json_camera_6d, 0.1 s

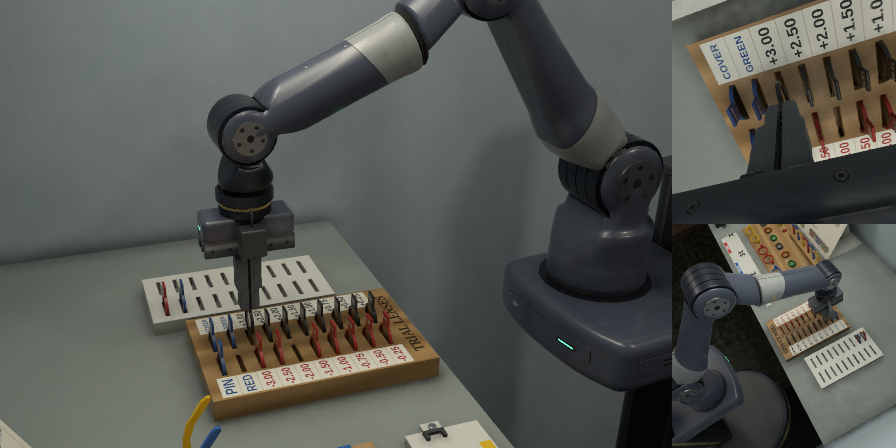R -111 94 1055, -1 91 41, 95 -12 29, 2. Camera 609, 0 -91 -41
{"arm": {"position": [-0.111, 0.094, 1.055], "rotation": [-0.319, -0.393, 0.863, 0.948, -0.124, 0.293], "gripper": 0.002}}

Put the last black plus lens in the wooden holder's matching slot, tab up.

{"arm": {"position": [-0.111, 0.097, 1.057], "rotation": [-0.319, -0.393, 0.863, 0.948, -0.123, 0.294], "gripper": 0.000}}
